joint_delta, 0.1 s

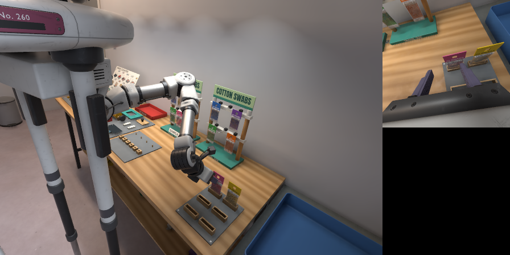R joints 27 102 112 130 123 101 39, 409 -404 893, 67 -21 -71, -30 -95 0, 65. Torso joints 660. Base. Camera -168 -572 1404, 81 37 -45, 46 -88 10

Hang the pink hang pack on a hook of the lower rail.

R539473526445520486503500
